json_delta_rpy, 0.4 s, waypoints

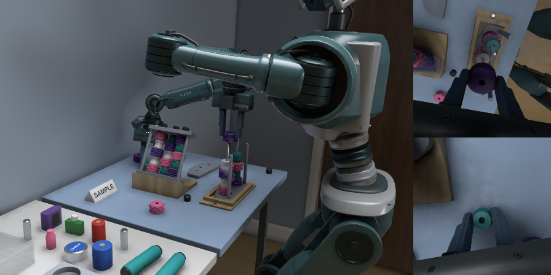R 599 -91 23, -2 27 -96, 100 6 0, 28. L 290 -21 194, 2 1 -100, -100 8 -1, 40. Base. Camera -58 1092 510, 34 -90 -28, -93 -36 4

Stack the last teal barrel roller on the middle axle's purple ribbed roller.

{"right": {"position": {"x": 0.1, "y": -0.5, "z": -0.3}, "rotation": {"roll": -0.1, "pitch": -0.1, "yaw": 0.0}, "grip": 0.14}, "left": {"position": {"x": -0.2, "y": 0.1, "z": -48.7}, "rotation": {"roll": -0.8, "pitch": 0.2, "yaw": -0.2}, "grip": 0.24}, "base": {"forward": -0.2, "left": -0.2, "turn_left": 0.0}}
